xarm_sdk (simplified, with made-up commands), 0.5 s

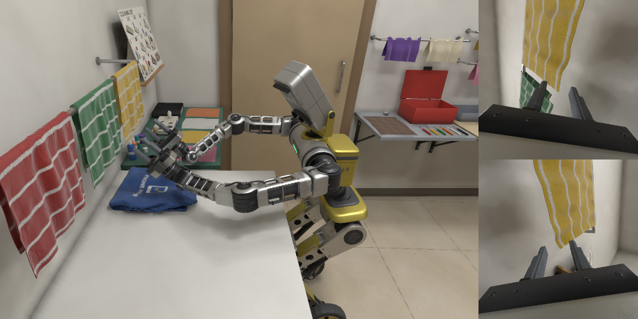R 698 -80 1036, 71 -1 71, -71 1 71, 43. L 701 109 1038, 70 -1 71, 71 -2 -70, 43. Base. Camera 414 1110 1526, -6 -88 -48, -100 5 2
right.set_servo_cartesian([698.4, -80.3, 1036.1, 45.1, 0.1, 88.8])
right.set_gripper_position(335)
left.set_servo_cartesian([701.3, 108.7, 1037.6, -44.5, -0.3, -91.4])
left.set_gripper_position(334)
base.move(0.0, 0.0, 0.0)

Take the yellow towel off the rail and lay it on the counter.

right.set_servo_cartesian([707.0, -80.7, 1043.2, 45.1, 0.0, 88.8])
left.set_servo_cartesian([710.1, 109.5, 1042.7, -44.6, -0.3, -91.4])
base.move(0.1, 0.0, 0.0)
